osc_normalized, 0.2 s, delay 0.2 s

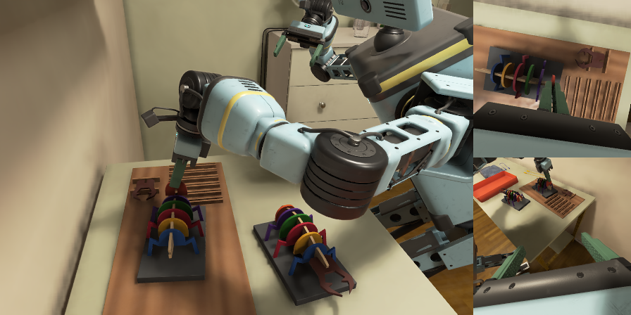R 380 -186 268, 32 73 -60, 94 -31 13, 110. L 601 337 115, 31 8 -95, 25 -97 0, 4. Base. Camera 369 927 519, 15 -86 -49, -98 -17 1

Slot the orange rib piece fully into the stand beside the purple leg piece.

[0.000, 0.000, 0.000, 0.000, 0.000, 0.000, -1.00, -0.002, 0.000, -0.008, 0.000, 0.000, 0.000, 1.00, 0.000, 0.000, 0.000]
